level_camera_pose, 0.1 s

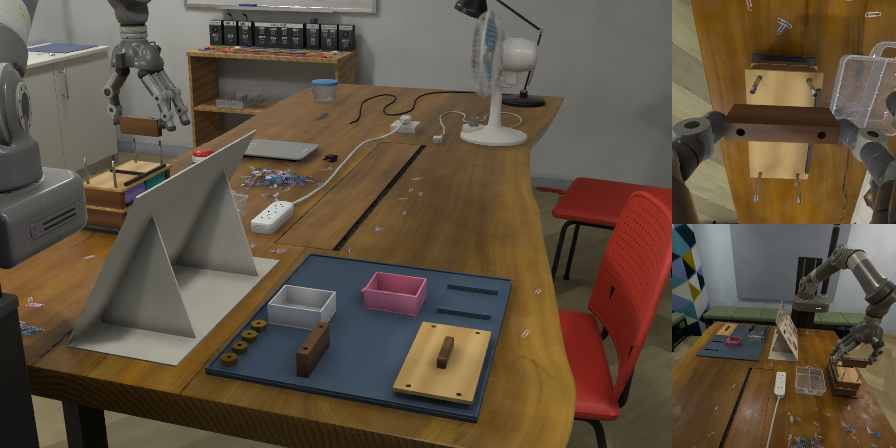R -445 390 1733, 0 100 -1, 94 0 -34, 94, tips 0 -62 176, 30 96 176, 0 56 178, -30 94 176. Base. Camera 609, 0 35 94, 100 0 0
R389598683500600499594500466094t500500500i500500500m500500500r500500500 B500500500

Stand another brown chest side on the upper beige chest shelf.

R389598684500600500594500466080t500514500m500480498
